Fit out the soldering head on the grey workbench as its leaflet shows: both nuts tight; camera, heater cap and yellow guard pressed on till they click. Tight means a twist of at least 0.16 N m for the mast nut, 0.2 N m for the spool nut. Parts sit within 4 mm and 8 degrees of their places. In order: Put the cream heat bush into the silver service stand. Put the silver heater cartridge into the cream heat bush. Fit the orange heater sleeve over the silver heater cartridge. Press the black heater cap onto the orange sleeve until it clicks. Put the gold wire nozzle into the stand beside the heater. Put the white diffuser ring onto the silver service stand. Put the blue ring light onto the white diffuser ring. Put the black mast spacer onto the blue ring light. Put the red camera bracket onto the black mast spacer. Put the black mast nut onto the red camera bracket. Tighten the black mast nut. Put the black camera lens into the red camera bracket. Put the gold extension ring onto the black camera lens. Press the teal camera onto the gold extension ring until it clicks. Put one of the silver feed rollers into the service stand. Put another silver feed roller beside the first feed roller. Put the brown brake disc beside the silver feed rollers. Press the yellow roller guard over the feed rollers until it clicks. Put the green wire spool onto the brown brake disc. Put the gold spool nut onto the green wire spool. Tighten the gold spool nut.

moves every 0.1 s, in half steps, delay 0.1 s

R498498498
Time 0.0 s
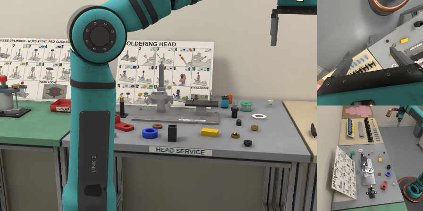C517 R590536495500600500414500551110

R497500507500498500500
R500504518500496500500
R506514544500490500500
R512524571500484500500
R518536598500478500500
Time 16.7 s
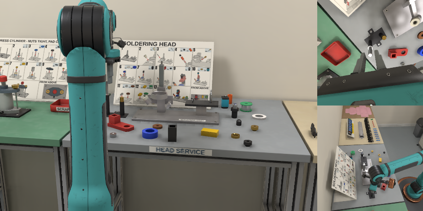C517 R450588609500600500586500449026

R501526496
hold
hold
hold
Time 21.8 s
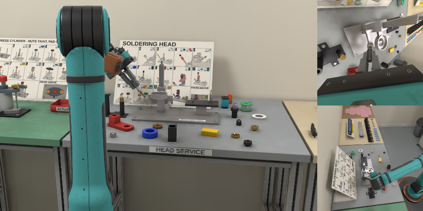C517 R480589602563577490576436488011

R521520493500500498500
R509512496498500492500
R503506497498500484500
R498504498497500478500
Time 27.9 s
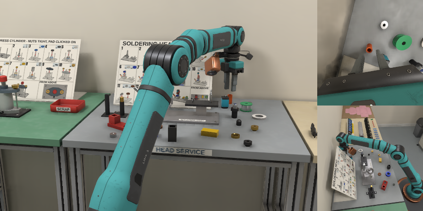C517 R578604651501600500549500413035

hold
hold
R500496498
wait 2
R500510500
R502526502
R503546503500500502500
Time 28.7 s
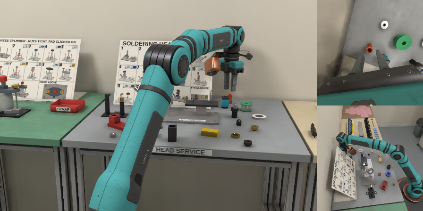C517 R578605652501600500549500413035

R502556502
R500552500
R500540498
R500522498
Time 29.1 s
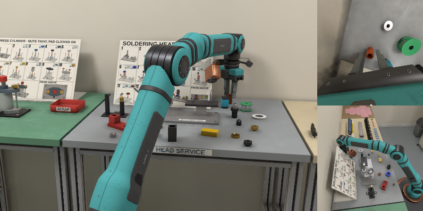C517 R579613652500600500549500413035

hold
hold
R498498498500500500465
hold
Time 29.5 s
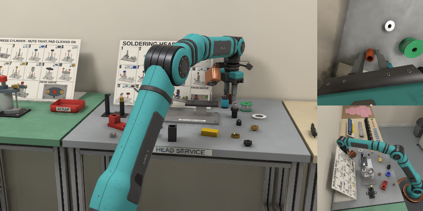C517 R579615652500600500549500413035

hold
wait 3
R500484498500498498500
R501466496499496496500
R502436481498492492500
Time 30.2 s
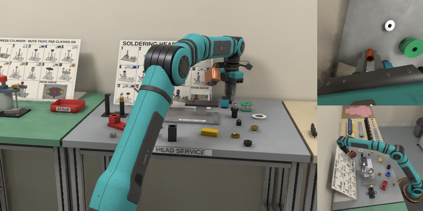C517 R579614652500600500549500413019

R499410461498488490500
R493394432498484490500
R483388407499480494500
R465396391499478496500
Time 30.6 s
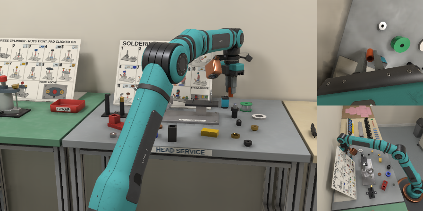C517 R579604648504600499554497416019

R447406385497476495500
R424418390496476491500
R403428399495476487500
R388440411494476483500
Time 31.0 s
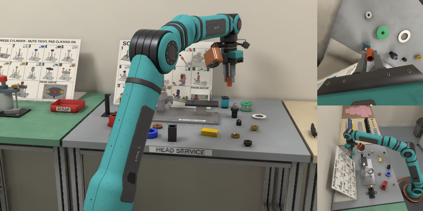C517 R570588629508600499565494424019

R377446419491476479500
R368454425491474477500
R365458430490474476500
R362462435488472476500
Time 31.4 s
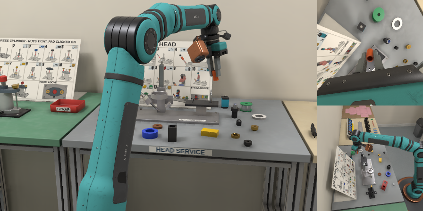C517 R554581618517598497572485432019

R361466437488472474500
R360468443484470475500
R357470448484470475500
R354468455483470477500
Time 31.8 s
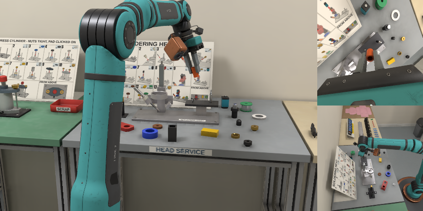C517 R530575608533594494579469447019

R354470463484470475500
R352468472482474475500
R352470478484476473500
R349470487482478473500
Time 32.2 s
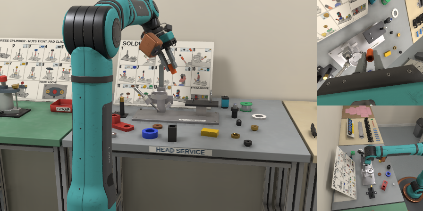C517 R508570603547588492581454463019

R349476493484480473500
R350488499482482473500
R353504504481484471500
R369530509482484473500
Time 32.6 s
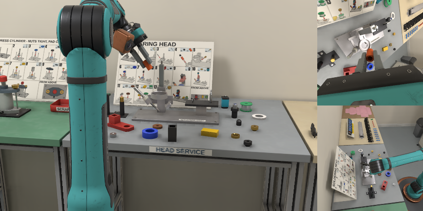C517 R485567602560579490576439476019

R390554513484486475500
R431570512488488482500
R469574507491492488500
R500562502494496493500
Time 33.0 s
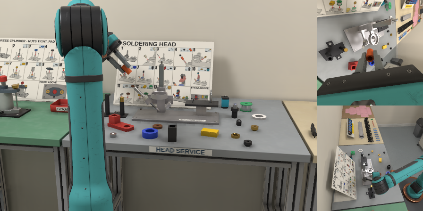C517 R468575604571570489568428487019

R516544496
R515522495
hold
R505500497
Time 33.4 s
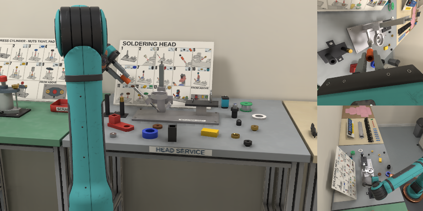C517 R470582604573568488567426490019

hold
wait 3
R503498497
hold
hold
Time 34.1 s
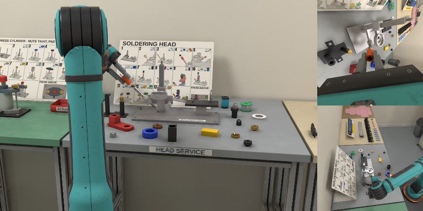C517 R470583604573568488567427490019

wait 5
R503500495
R507504494
R515512493
R521518493
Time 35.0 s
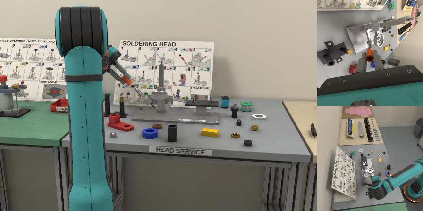C517 R471583604573568488567427490019

R523520493
R523520493
R527522492
R535528492
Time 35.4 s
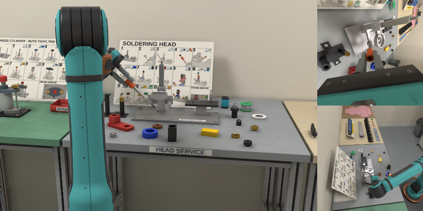C517 R474586603573568488567427489019

R543536490
R543538490
R535532492
R525522494
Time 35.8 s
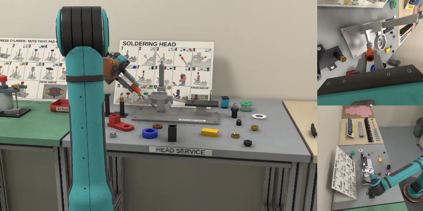C517 R480592602573568488567427489019

R516512496
hold
hold
hold
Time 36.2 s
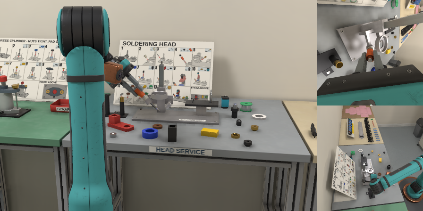C517 R483594602573568488567427489019

hold
hold
hold
hold
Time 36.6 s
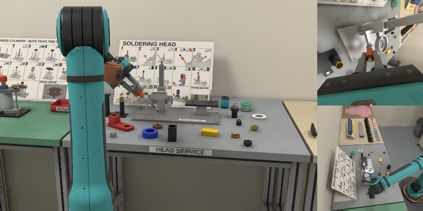C517 R483595602573568488567426490019

R502498498500500500510
R502498498500500500508
hold
hold
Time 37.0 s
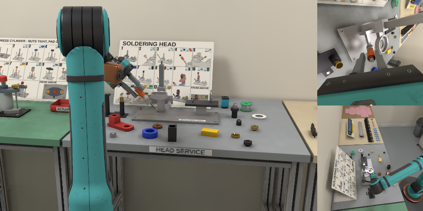C517 R483595602573568488567427490028

hold
hold
hold
hold
